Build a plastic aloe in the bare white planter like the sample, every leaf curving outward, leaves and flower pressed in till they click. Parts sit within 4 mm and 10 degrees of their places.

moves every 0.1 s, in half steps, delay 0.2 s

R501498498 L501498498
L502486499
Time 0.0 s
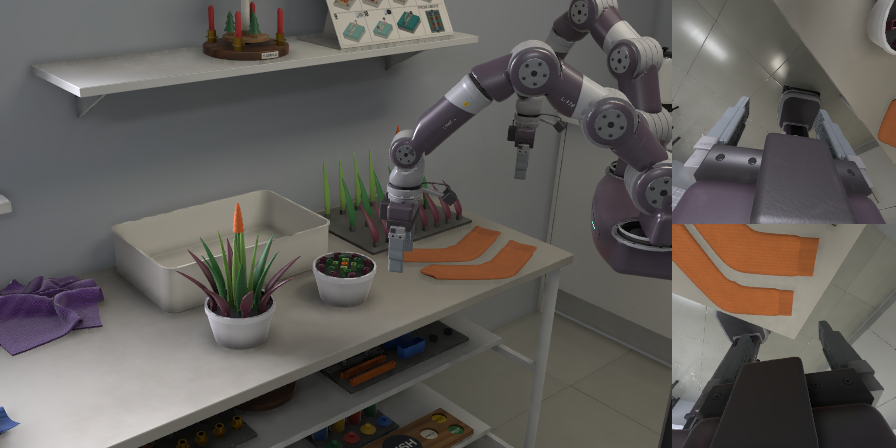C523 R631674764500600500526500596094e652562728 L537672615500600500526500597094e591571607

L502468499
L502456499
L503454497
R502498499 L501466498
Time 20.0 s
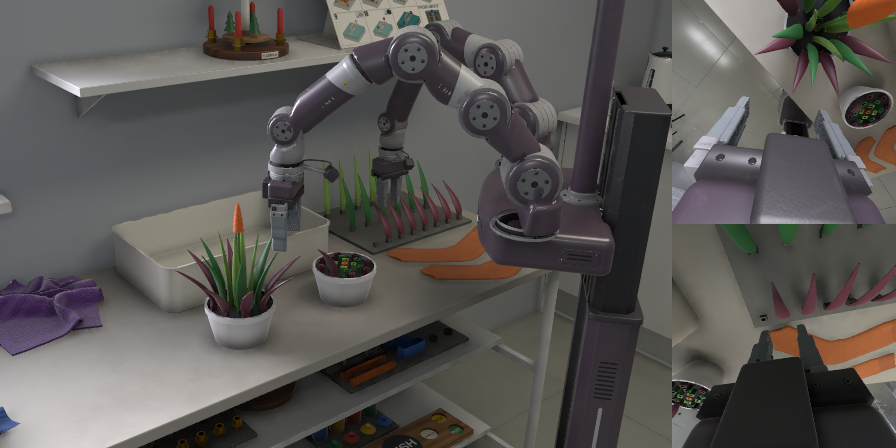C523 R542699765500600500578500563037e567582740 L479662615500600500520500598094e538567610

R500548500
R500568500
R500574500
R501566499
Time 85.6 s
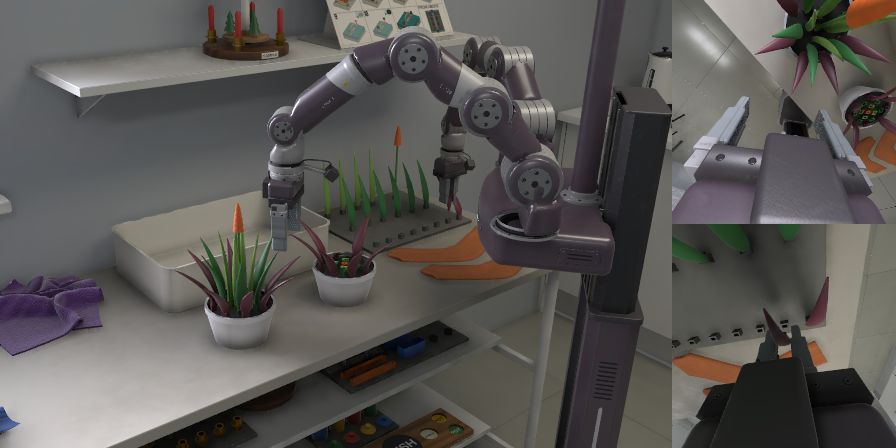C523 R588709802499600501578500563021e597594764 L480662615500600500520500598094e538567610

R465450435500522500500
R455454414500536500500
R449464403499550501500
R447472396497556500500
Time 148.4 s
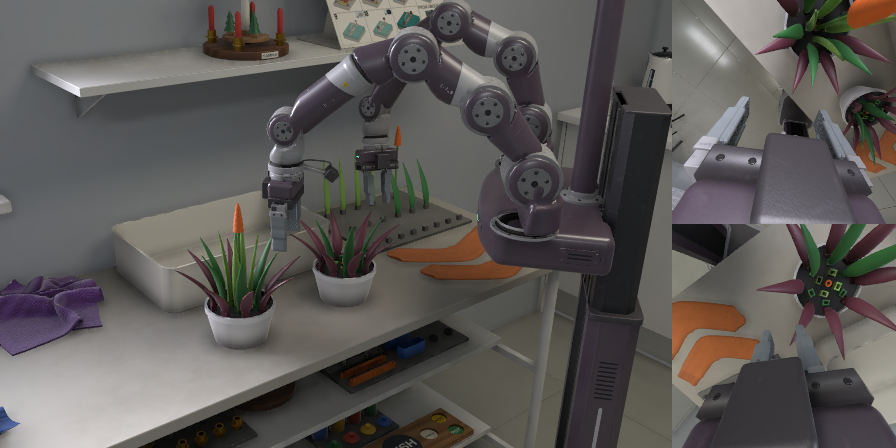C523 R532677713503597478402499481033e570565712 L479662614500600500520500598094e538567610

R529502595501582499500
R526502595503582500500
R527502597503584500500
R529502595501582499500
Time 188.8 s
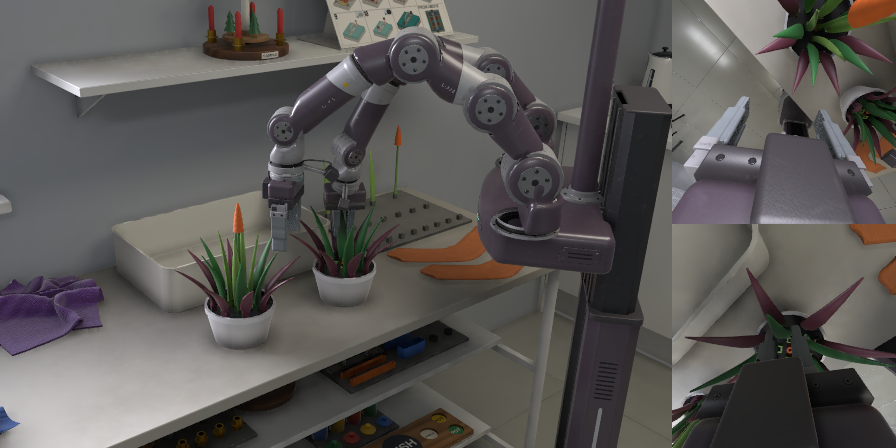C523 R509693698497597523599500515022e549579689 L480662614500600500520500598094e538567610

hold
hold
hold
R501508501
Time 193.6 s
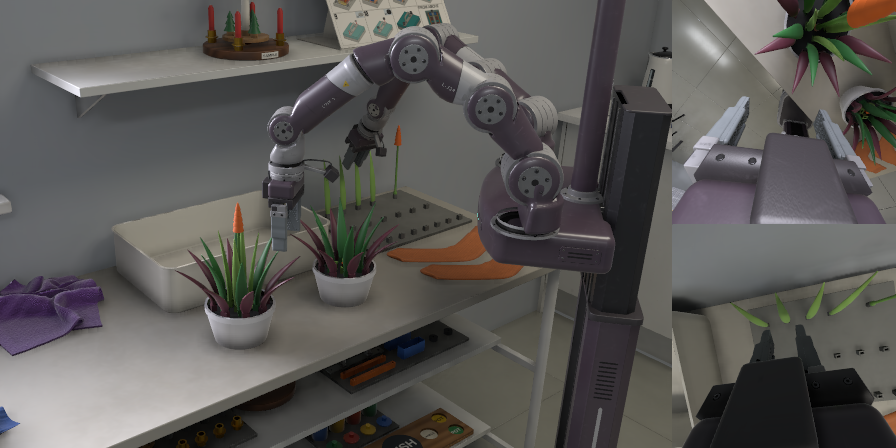C523 R514689811469587539578500562033e564590752 L480662615500600500520500598094e538567610

R484524523
R493508510
hold
hold
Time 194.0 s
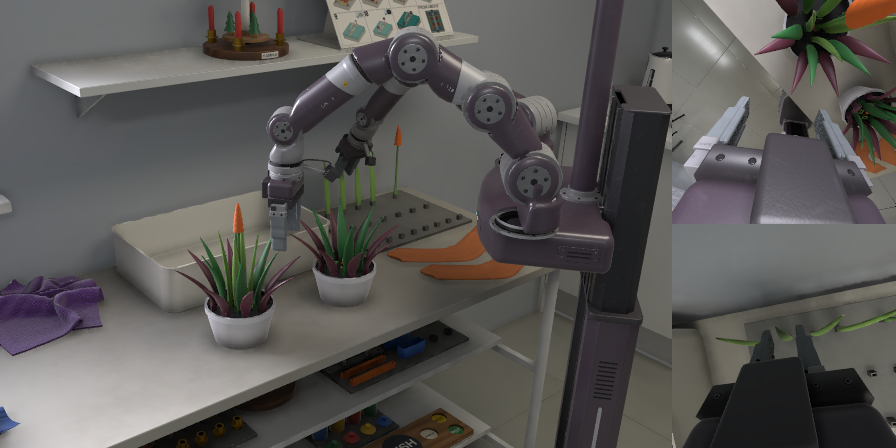C523 R510696818469587538578500562033e562601755 L479662615500600500520500598094e538567610

R503498497501500501467
R501498499
hold
hold
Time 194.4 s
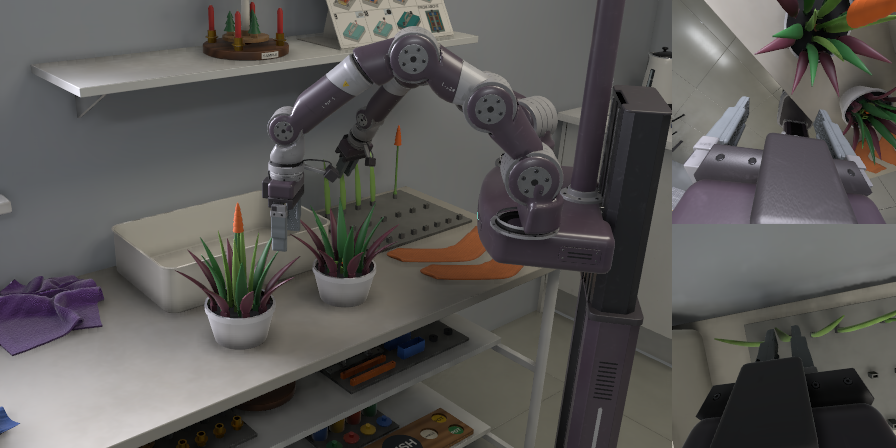C523 R510696817469587539578500562012e562601755 L479662615500600500520500598094e538567610

hold
R501492496501500501500
R503488494503500503500
R504482496
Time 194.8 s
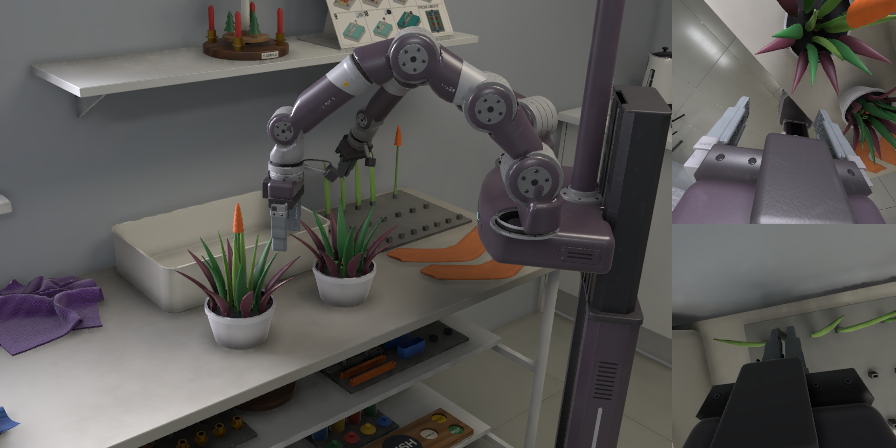C523 R510696817468586540578500562009e562601755 L479662615500600500520500598094e538567610

R503474497
R501466499
R501464499
R503470497
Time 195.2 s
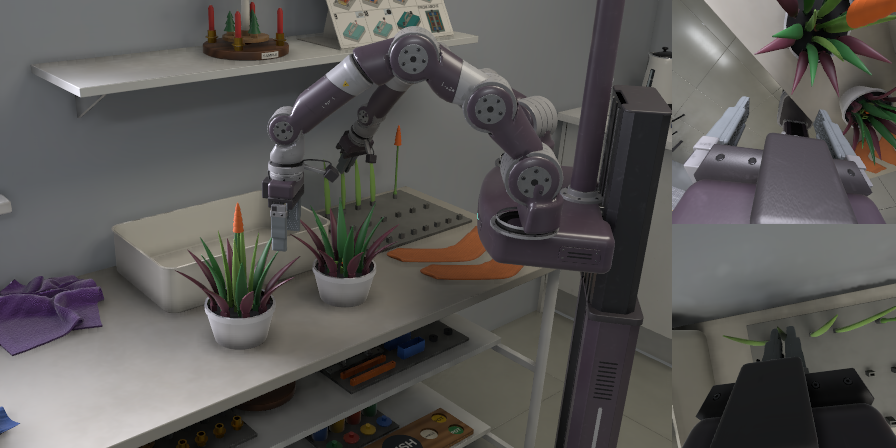C523 R510692817468586540578500562009e563598754 L480662615500600500520500598094e538567610

R501478499
R501488499
hold
hold
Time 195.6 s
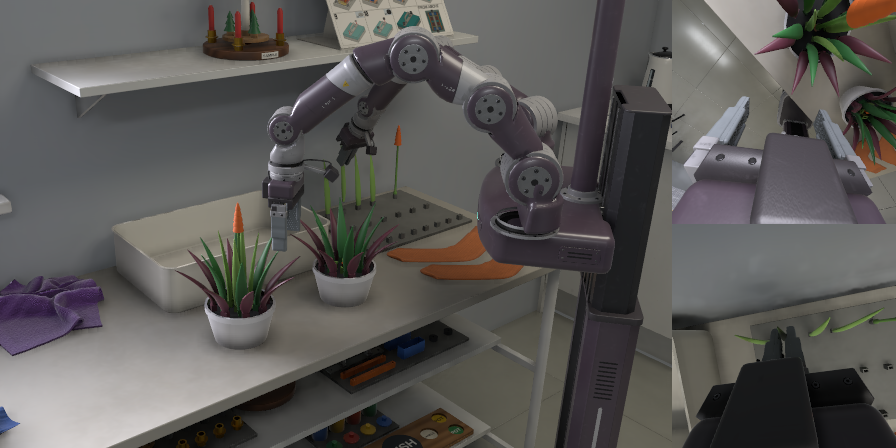C523 R510686817468586540578500562009e564594753 L479662615500600500520500598094e538567610

R504488490
R506480479500496500500
R511474453500488500500
R516474427499480499500
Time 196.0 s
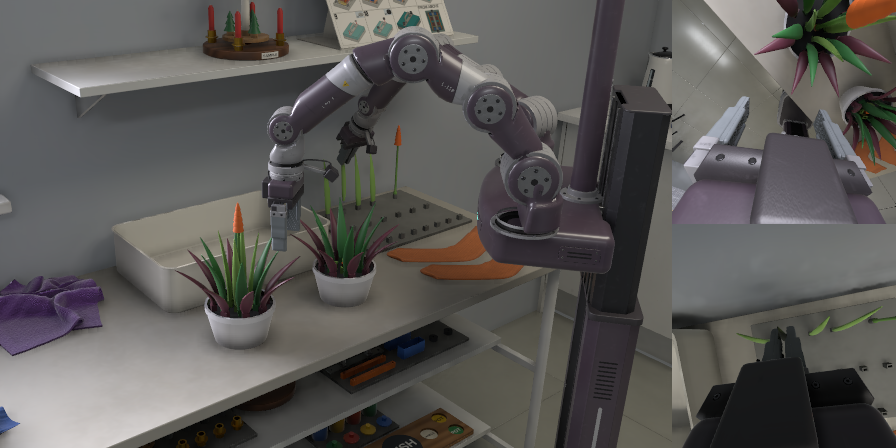C523 R510685815467586540577500563009e564591752 L479662615500600500520500598094e538567610

R516478422496472496500
R513482427493466493500
R511484433493464493500
R510482422490458493500
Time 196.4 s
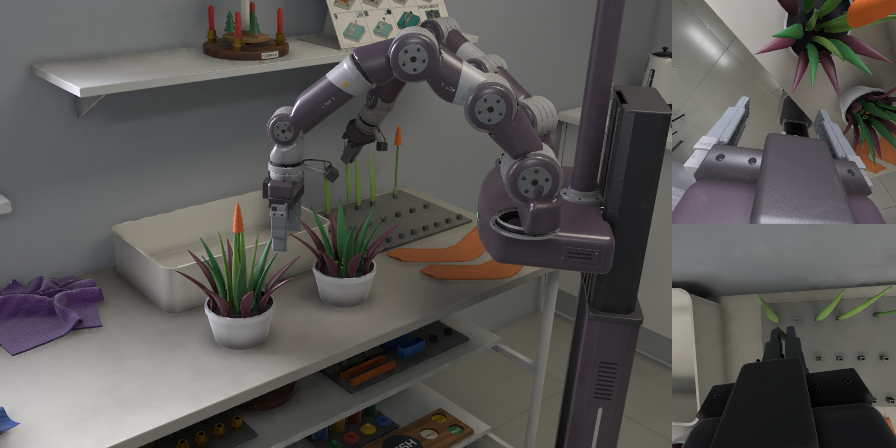C523 R513680800462587531564500577009e567580747 L480662615500600500520500598094e538567610

R512478399486444492500
R513476384484436491500
R510476378481434491500
R506476377483436492500
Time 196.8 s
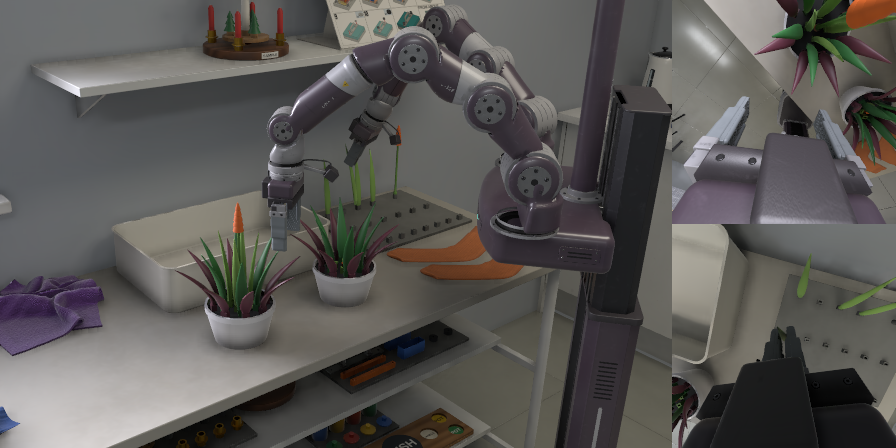C523 R515676780460591508530504595009e570571742 L479662615500600500520500598094e538567610

R503476377486436495500
R499474378489438498500
R499470378490442499500
R499468378492442503500
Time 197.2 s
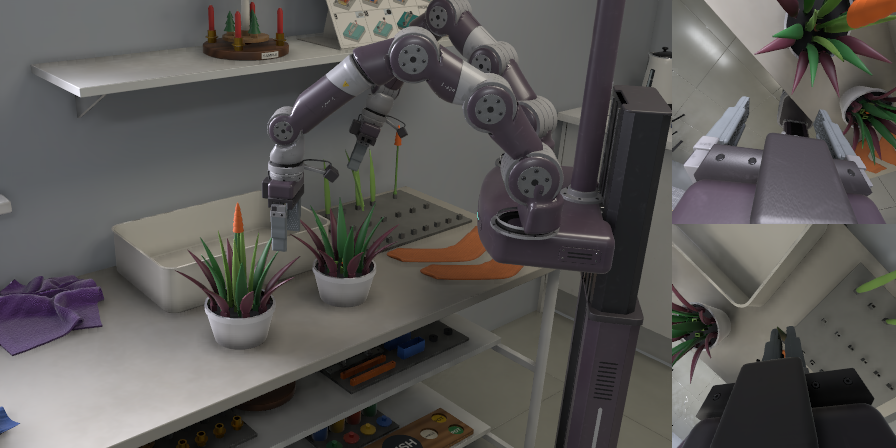C523 R515672757465593484489513599009e570567737 L479662615500600500520500598094e538567610

R497470380495442506500
R497470380495444509500
R498466383496444510500
R496466384498444514500
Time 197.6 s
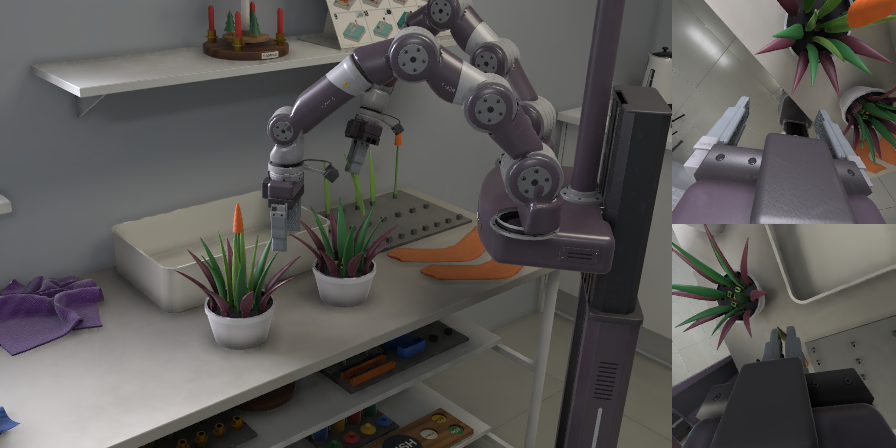C523 R514665728474591466445515582009e568561724 L479662615500600500520500598094e538567610

R495466386498444517500
R496470384496442516500
R495476383496440516500
R493488387498444514500
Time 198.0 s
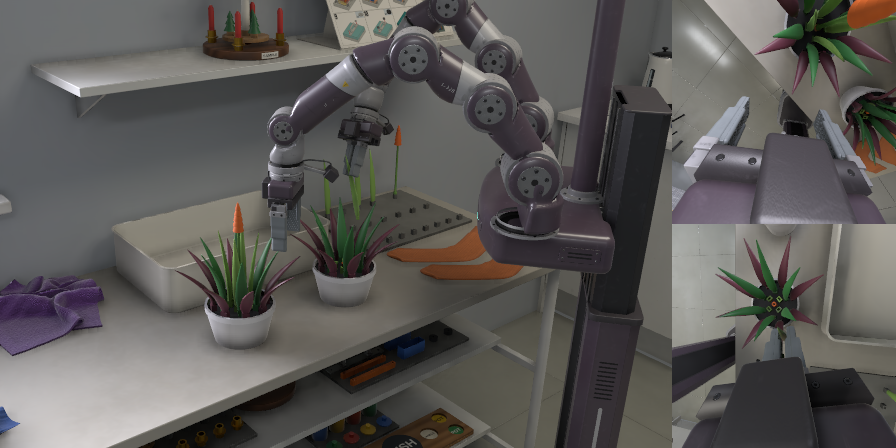C523 R513658703481588456414508551009e568557713 L479662614500600500520500598094e538567610

R492504394498450511500
R491524413496460507500
R492548444497476503500
R496556472499490501500
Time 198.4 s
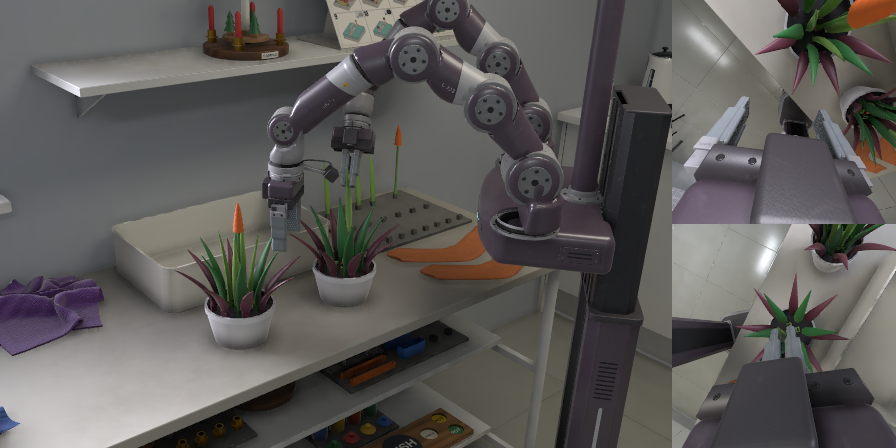C523 R511659680492586450401501516009e562560703 L479662614500600500520500598094e538567610

R500544492
R501526499500500503500
R503512500
hold
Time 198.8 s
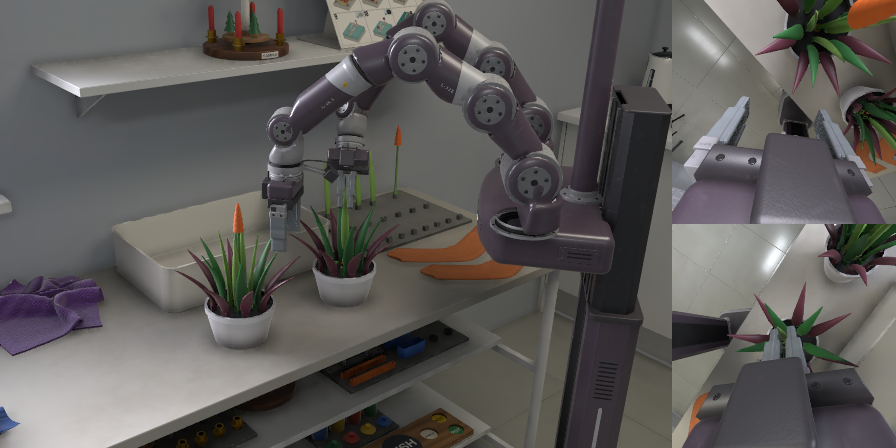C523 R510669677494586449401500512011e557566702 L479662614500600500520500598094e538567610

hold
R501500501
hold
hold
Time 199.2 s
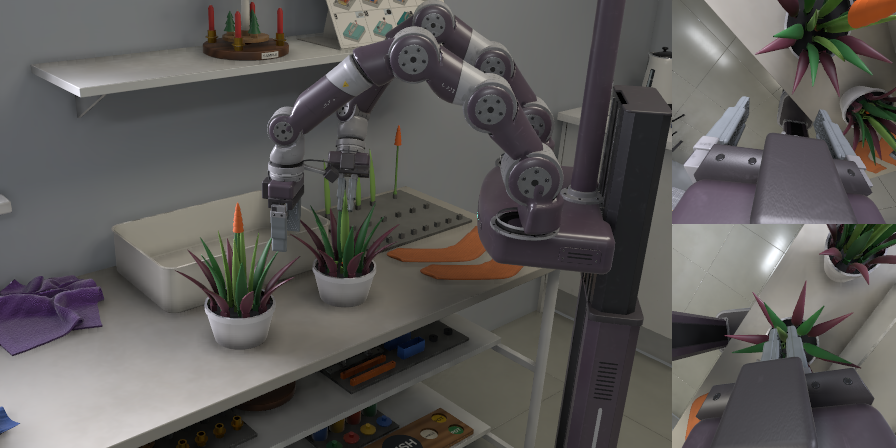C523 R510670677494586449401500512012e556566702 L479662614500600500520500598094e538567610

hold
hold
R504498501e493496502 Le497504500
hold
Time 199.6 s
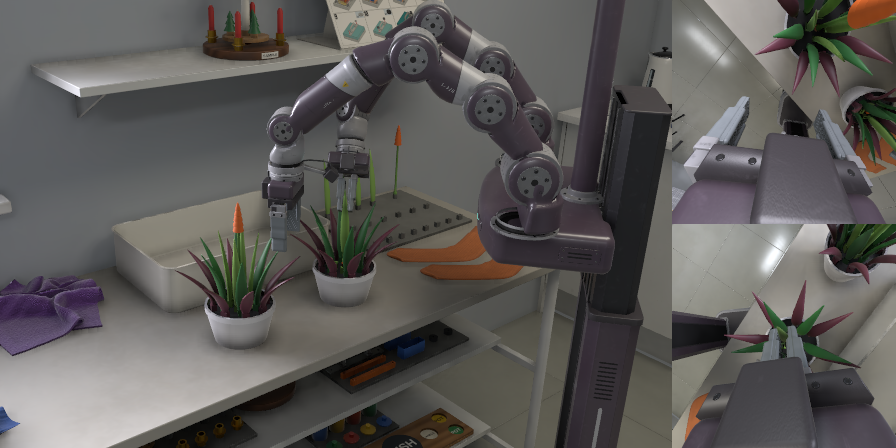C523 R510670677494586449401500512012e556566702 L479662614500600500520500598094e538567610

hold
hold
hold
R501508496e500514497 Le503510500
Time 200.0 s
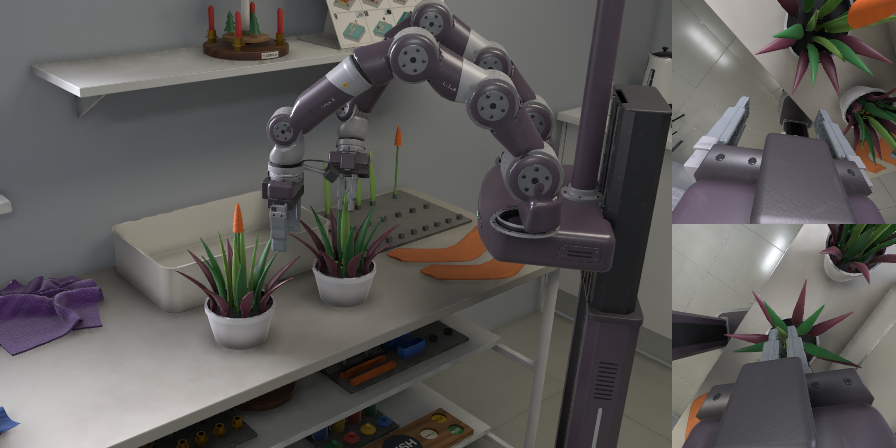C523 R510670677494586449401500512012e556566702 L479662614500600500520500598094e538567610

R501518493
R503524494
R501526496
R501524499
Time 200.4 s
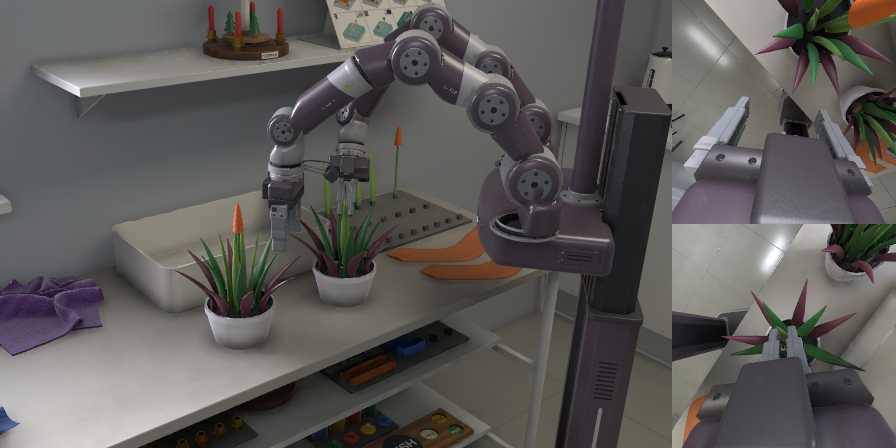C523 R510673676494586449401500512012e555569702 L479662614500600500520500598094e539568610

R503514500
R503510500
R503510500
R503508500
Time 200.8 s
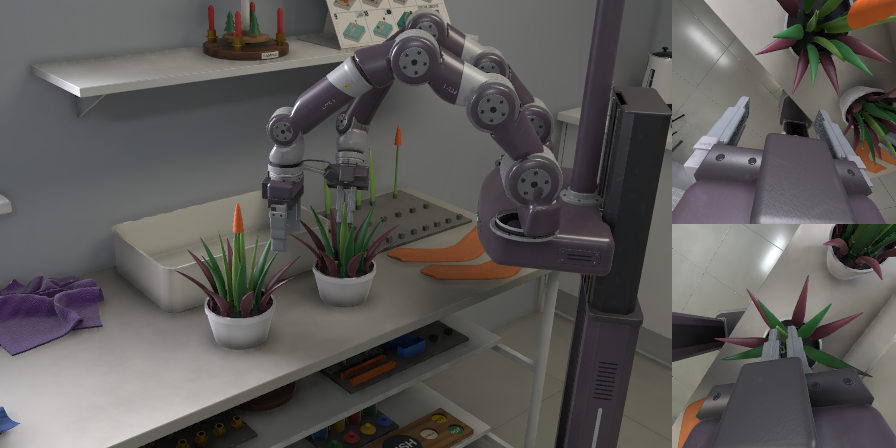C523 R510678676494586449401499512012e552571702 L479662614500600500520500598094e539568610

R503506500
hold
hold
hold
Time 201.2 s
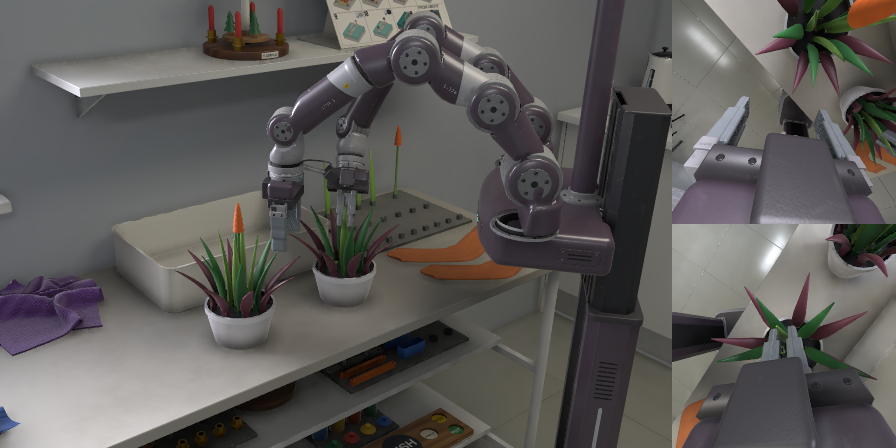C523 R510679676494586449401500512012e552572702 L479662614500600500520500598094e539568610

R503504500
R503512500
R501516501
R503520503
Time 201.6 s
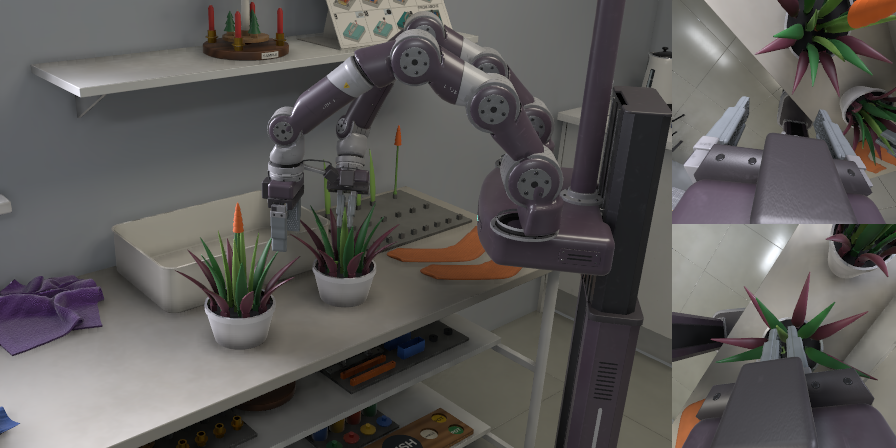C523 R510680676493586449401499512012e551573702 L480662614500600500520500598094e539568609

R503522500
R503522500504500498500
hold
hold
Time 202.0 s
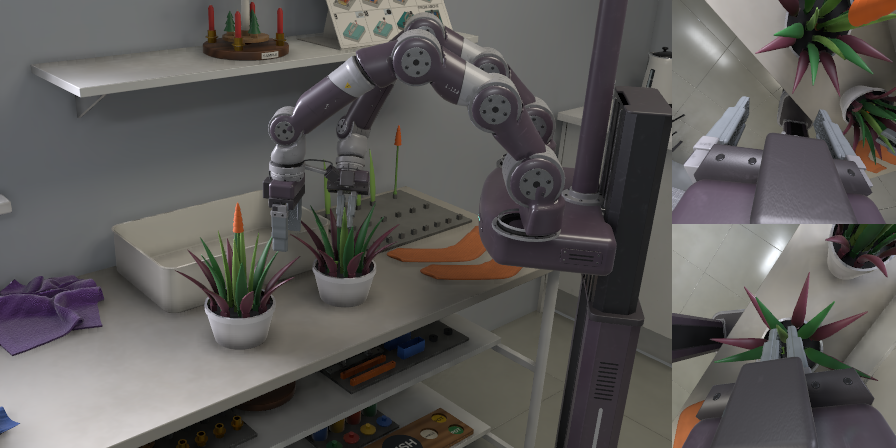C523 R510680676493585448401499512012e551573702 L480662614500600500520500598094e538568610

R504510501
R504502501504500498512
R503500500
R501492499
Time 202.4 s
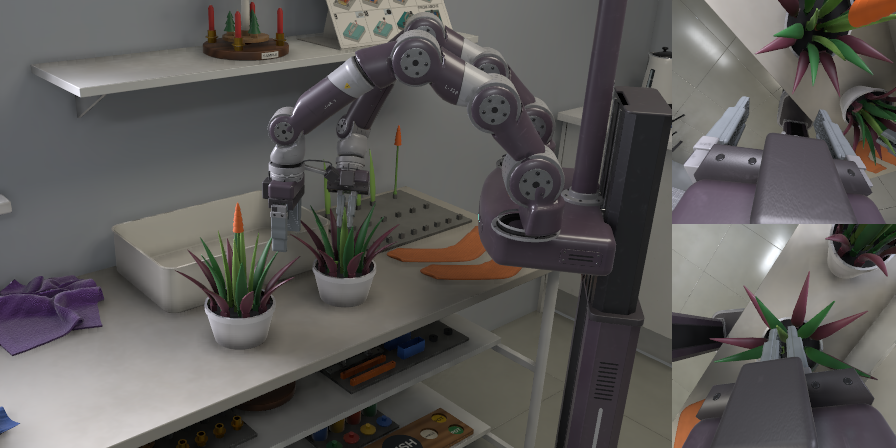C523 R510680676494586449401500512025e551573702 L479662614500600500520500598094e538569610

R504478498500500500500
R504464504500502500500
R506454525500510500500
R507450551500520500500
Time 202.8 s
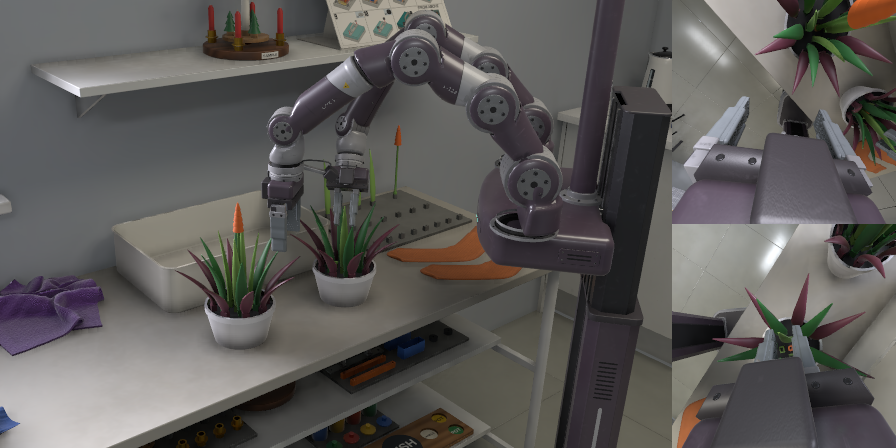C523 R510676676493586450401500512024e553570702 L480662614500600500520500598094e539568609

R507462583500536500500
R511476609500552500500
R514488620500558500500
R514498623501560499500
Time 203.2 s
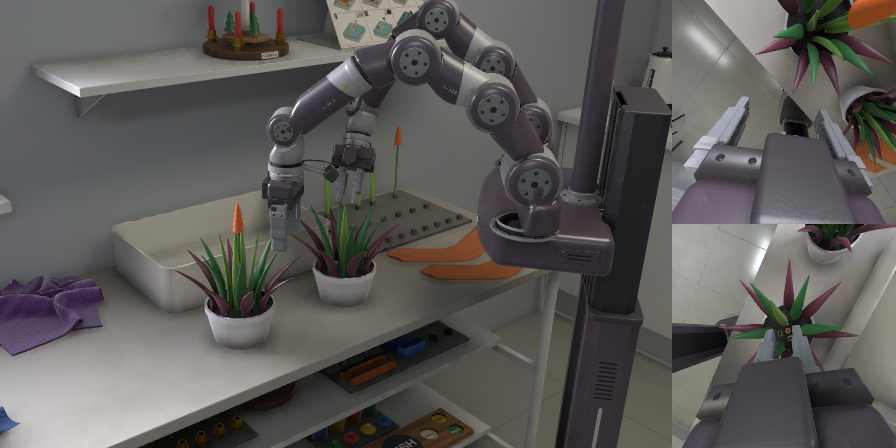C523 R511668693480586453408499538024e562563710 L479662614500600500520500598094e539568609

R513502624501564499500
R515506624501564499503
R518506627501564499500
R520506625501564499500
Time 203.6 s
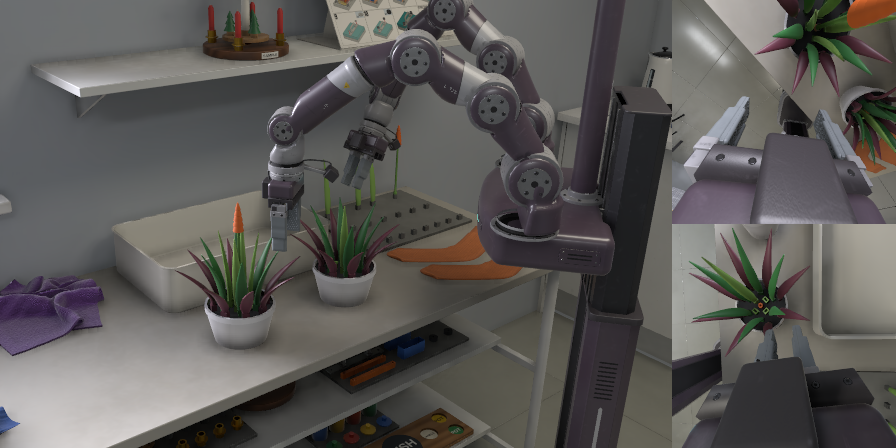C523 R514668720462586467435500576027e569561721 L479662614500600500520500598094e539568609

R522506625503566500500
R527508624503566500504
R531506625503566500500
R534506625501566499500
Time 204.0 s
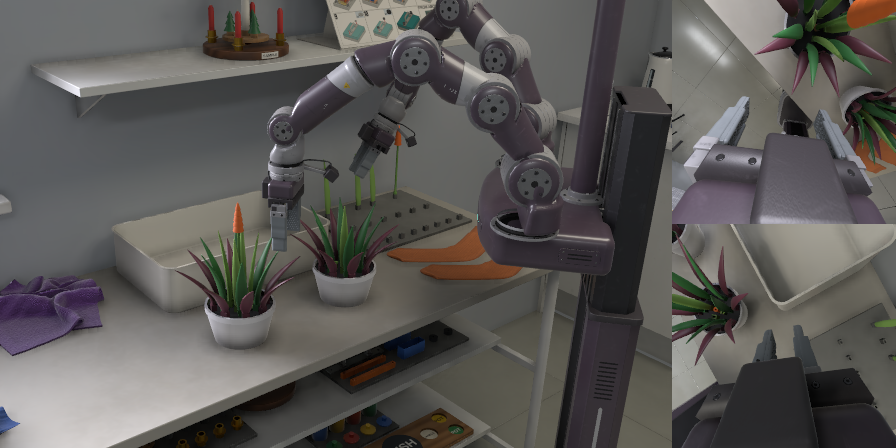C523 R519669747451586489478500598031e575561730 L479662615500600500520500598094e539568609

R535506623501566499500
R538506623501566499500
R537506622503566500500
R537510625503566500500
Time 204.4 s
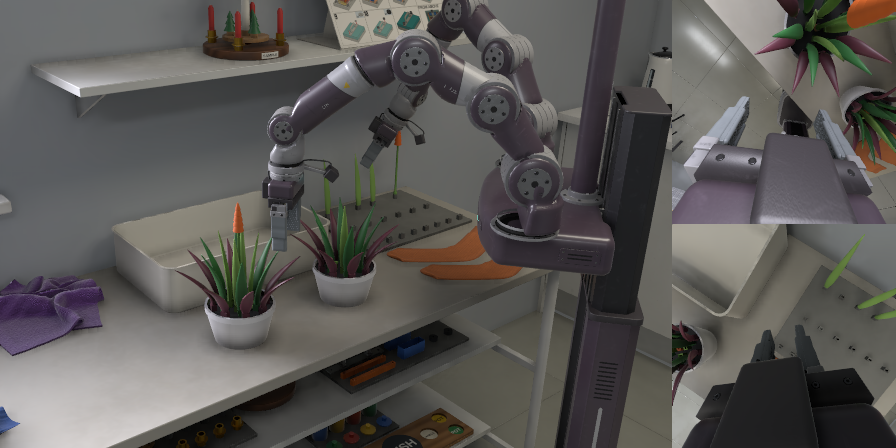C523 R526671774452587512526501597031e579564737 L479662615500600500520500598094e539568609

R531516622501564499500
R522520620503562500500
R509522593503542500500
R499520565501524501500
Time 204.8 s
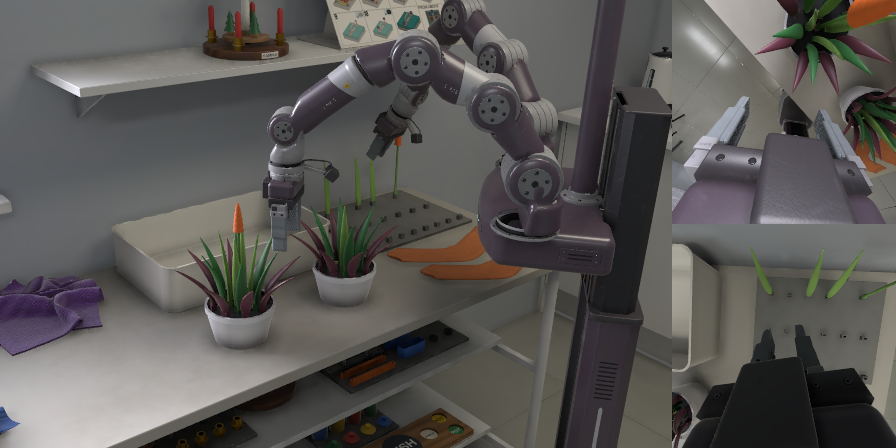C523 R533675800463587533567500574031e578570746 L480662615500600500520500598094e539568609

R493518551501516501500
R490518546501512499500e485540525 Le499502501
R487520537
R488520530501504499500
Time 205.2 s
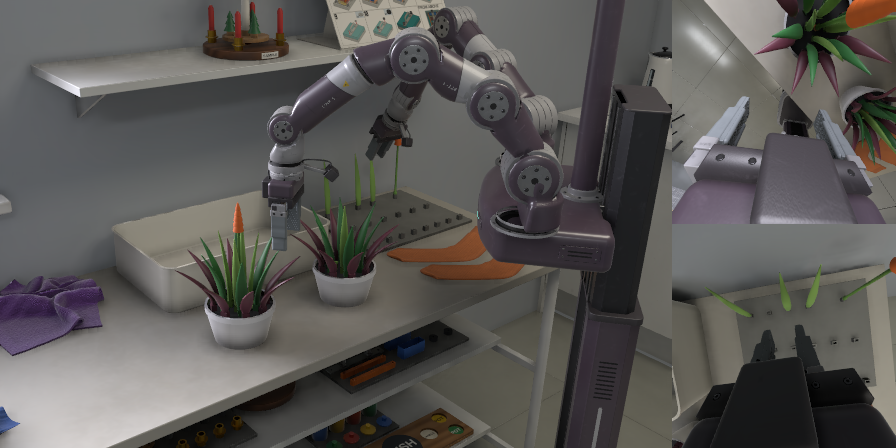C523 R532680812467586538577501564031e576577753 L479662615500600500520500598094e538567610

R492506517
R497504503
hold
hold
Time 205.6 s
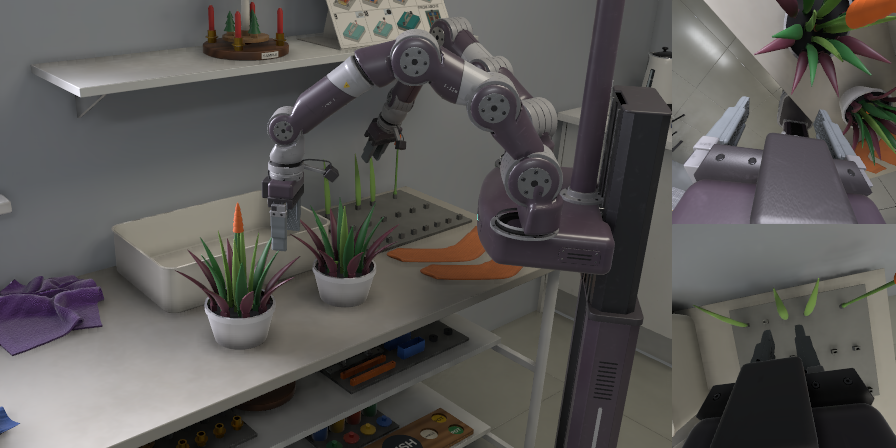C523 R530683816469587539578500563031e574582755 L479662615500600500520500598094e539568609

hold
hold
hold
hold
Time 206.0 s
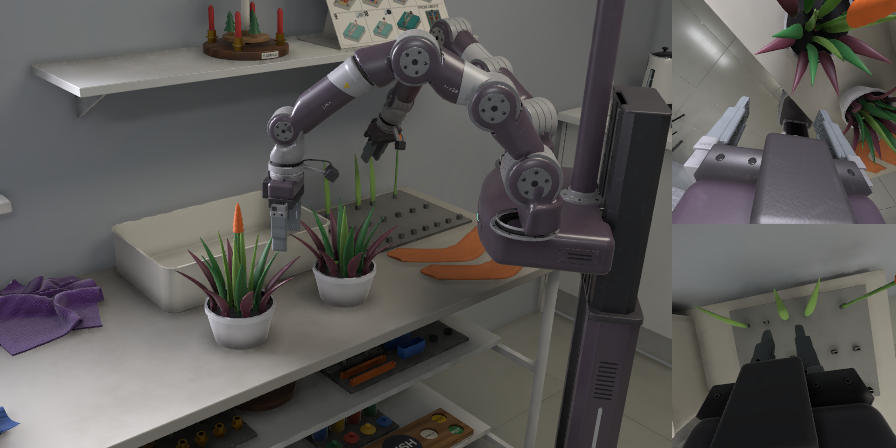C523 R530683816469587539578500563031e574582755 L480662615500600500520500598094e539568610

R503498494
hold
hold
hold
